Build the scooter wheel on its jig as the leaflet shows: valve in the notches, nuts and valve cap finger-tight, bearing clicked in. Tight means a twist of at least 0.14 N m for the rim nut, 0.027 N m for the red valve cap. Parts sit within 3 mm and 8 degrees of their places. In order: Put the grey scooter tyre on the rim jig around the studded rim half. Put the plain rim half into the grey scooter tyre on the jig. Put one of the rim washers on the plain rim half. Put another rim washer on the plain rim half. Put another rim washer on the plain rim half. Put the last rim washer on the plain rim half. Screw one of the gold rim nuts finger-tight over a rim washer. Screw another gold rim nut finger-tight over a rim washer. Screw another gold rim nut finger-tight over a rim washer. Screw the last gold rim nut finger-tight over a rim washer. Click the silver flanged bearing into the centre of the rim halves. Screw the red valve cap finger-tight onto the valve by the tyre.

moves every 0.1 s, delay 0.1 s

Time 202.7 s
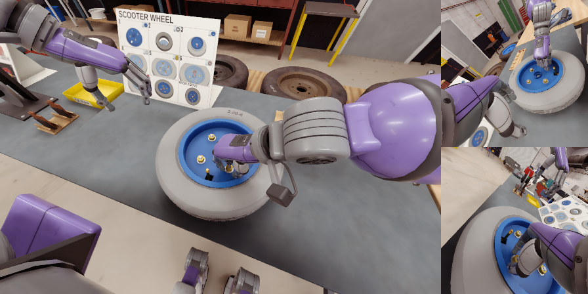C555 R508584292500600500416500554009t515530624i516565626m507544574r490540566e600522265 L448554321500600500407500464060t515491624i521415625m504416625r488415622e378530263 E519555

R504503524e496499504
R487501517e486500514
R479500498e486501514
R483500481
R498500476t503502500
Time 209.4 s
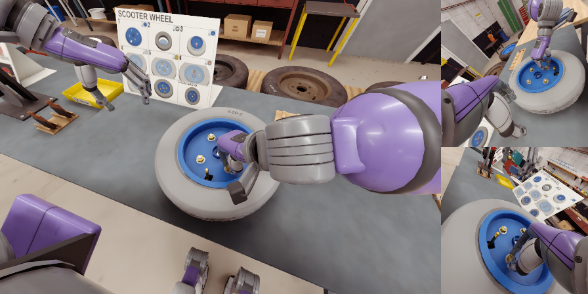C555 R507585295500600500450500586004t515532624i518558625m507545562r490543556e595525269 L448554321500600500407500464060t515491624i521415625m504416625r488415622e378530263 E519555

R499500499500503500500
R499500500500502500500
hold
hold
Rt507514496i501489496
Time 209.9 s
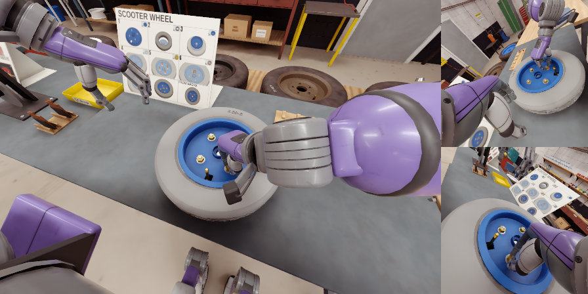C555 R507585295500600500453500588004t515532624i517559625m507545562r490543556e594525270 L448554321500600500407500464060t515491624i521415625m504416625r488415622e378530263 E519555

Rt499500500i500499500
Rt500499500i500501500
R499500499t501499500i500502500
Rt502499500i500502500
Rt502498500i500503500
Rt501496500i499505500m500499504r500498504
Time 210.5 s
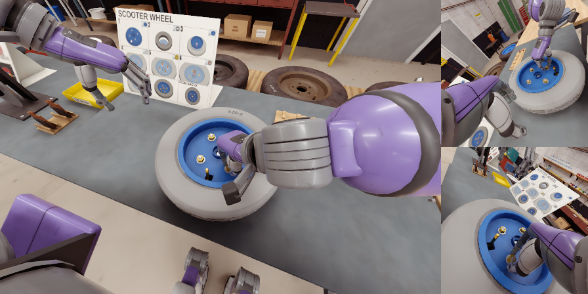C555 R507584295500600500454500589009t515529625i517561625m507545562r490543556e594525270 L448554321500600500407500464060t515491624i521415625m504416625r488415622e378530263 E519555

Rm500498507r500499505
Rt500499500i499503500m500499508r500499505
Ri499501500m500499507r500499505
R500495500m500500505r500499505
R500486500i499500500m500500502r500499504
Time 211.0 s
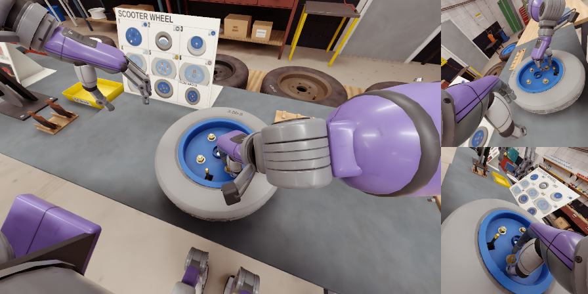C555 R507584295500600500454500589013t515527625i516566625m507543572r490541563e594525270 L448554321500600500407500464060t515491624i521415625m504416625r488415622e378530263 E519555

R495483502500496500500m500501502
R486486505500489500500
R476490509500482500500
R469496511500477500500e483491512
R467500512500475500500
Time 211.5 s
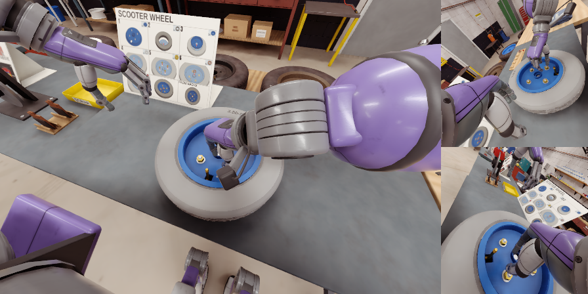C555 R499577298500600500437500578013t515527625i515567625m507544574r490540566e591520272 L448554321500600500407500464060t515491624i521415625m504416625r488415622e378530263 E519555

R468503512500475500500
R476507508500481500500
R488512504500491501500
R498514501
R501512500
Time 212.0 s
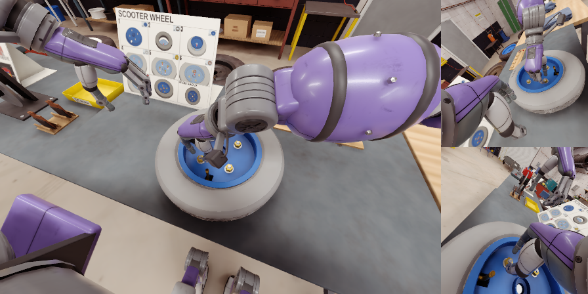C555 R487581302500600500416500554013t515527625i515567625m507544574r490540566e582520278 L448554321500600500407500464060t515491624i521415625m504416625r488415622e378530263 E519555

R500509500500500500500
R500505500
hold
hold
R500500500
hold
